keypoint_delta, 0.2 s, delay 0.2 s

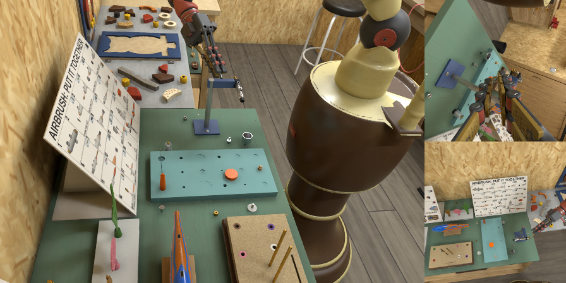R 67 548 903, 47 47 -75, 51 -84 -20, 10. Base. Camera 713, 7 68 73, 100 -10 0

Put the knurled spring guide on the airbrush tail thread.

R534511515501446470500455486 B500500500
